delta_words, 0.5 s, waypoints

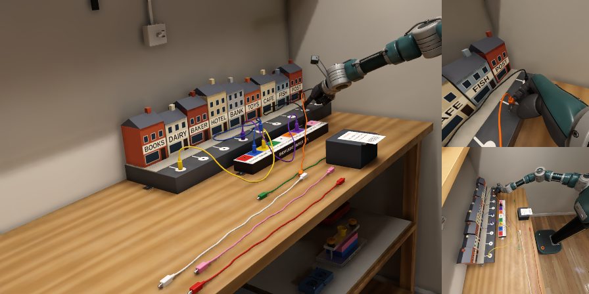R 282 472 1823, -63 70 35, 47 -2 88, 0, tips 16 36 125, 16 57 127, 7 45 63, -11 43 56, -22 42 51. Base. Camera 550, -3 32 95, 100 8 0

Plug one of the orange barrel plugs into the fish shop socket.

R left 1 down 5 tipaway 0 close 1t502523491i505476491m500500500r500500500l501500501 B500500500
